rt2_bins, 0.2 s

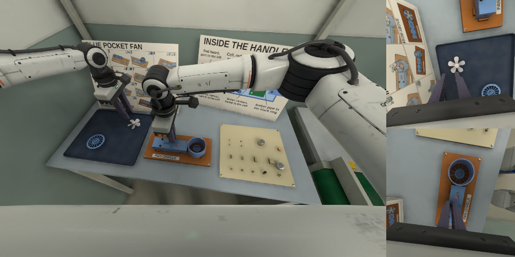R 404 82 48, 0 0 -100, -99 13 0, 7. L 543 304 43, 0 0 -100, -99 14 0, 28. Base. Head 0 55. Camera 142 0 493, 57 0 -82, 0 -100 0

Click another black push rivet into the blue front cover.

0 128 128 122 128 128 128 254 128 128 128 128 128 128 200 128 128 128 128 128
